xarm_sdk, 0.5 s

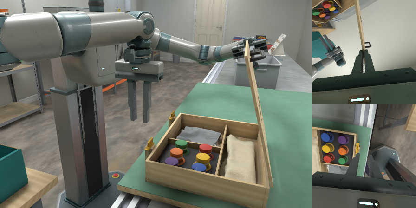R 446 -250 168, 0 0 -100, -98 -19 0, 30. L 670 98 331, 19 -98 0, 93 18 31, 6. Base. Camera 820 -776 447, -49 80 -35, 85 52 1
right.set_servo_cartesian([446.2, -250.2, 168.3, -179.9, -0.1, -78.9])
right.set_gripper_position(200)
left.set_servo_cartesian([669.5, 98.4, 330.8, 89.1, 72.1, 10.2])
left.set_gripper_position(39)
base.move(0.0, 0.0, 0.0)

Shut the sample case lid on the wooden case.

right.set_servo_cartesian([446.3, -250.4, 168.3, -179.9, -0.1, -78.9])
left.set_servo_cartesian([597.4, 84.9, 294.0, 89.8, 55.4, 11.0])
left.set_gripper_position(42)
base.move(0.0, 0.2, 0.0)
